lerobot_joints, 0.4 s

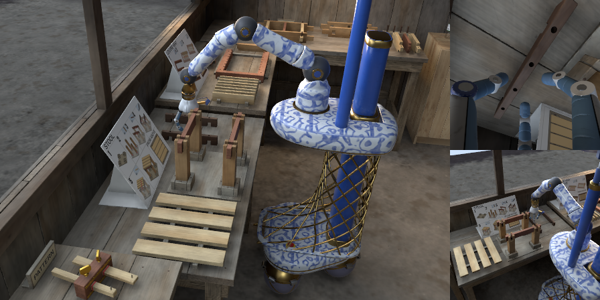R joints -5 56 -2 83 3 41 -88, 600 33 823, 0 0 -100, 0 100 0, 58, tips 0 -37 146, 32 19 146, -32 18 146. Torso joints 579. Base. Camera 170 1790 1816, 12 -84 -53, -99 -16 3
{"j1.pos": -5.1, "j2.pos": 56.4, "j3.pos": -2.4, "j4.pos": 82.7, "j5.pos": 2.8, "j6.pos": 40.7, "j7.pos": -88.4, "grip.pos": 40, "thumb_x.pos": 0.0, "thumb_y.pos": -36.8, "thumb_z.pos": 146.4, "index_x.pos": 31.9, "index_y.pos": 18.6, "index_z.pos": 146.3, "middle_x.pos": -31.7, "middle_y.pos": 18.2, "middle_z.pos": 146.4, "t1.pos": 579.2, "forward.pos": 0.0, "left.pos": 0.0, "turn_left.pos": 0.0}

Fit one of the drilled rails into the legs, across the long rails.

{"j1.pos": -4.9, "j2.pos": 61.0, "j3.pos": -2.0, "j4.pos": 81.1, "j5.pos": 2.6, "j6.pos": 37.7, "j7.pos": -88.2, "grip.pos": 31, "thumb_x.pos": 0.0, "thumb_y.pos": -28.2, "thumb_z.pos": 146.4, "index_x.pos": 25.5, "index_y.pos": 15.4, "index_z.pos": 146.3, "middle_x.pos": -25.3, "middle_y.pos": 14.9, "middle_z.pos": 146.4, "t1.pos": 579.3, "forward.pos": 0.0, "left.pos": 0.0, "turn_left.pos": 0.0}
